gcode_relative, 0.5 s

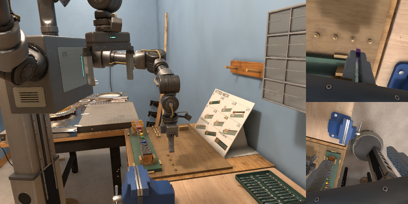R 382 -279 1342, 0 0 -100, -70 -72 0, 110. L 524 37 983, 1 0 -100, 19 -98 0, 7. Base. Camera 577 -877 1417, -13 96 -23, 99 13 -4

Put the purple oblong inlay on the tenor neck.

T2 G91 G1 X-106.5 Y45.9 Z15.7 A0.0 B0.0 C4.4 S0.3
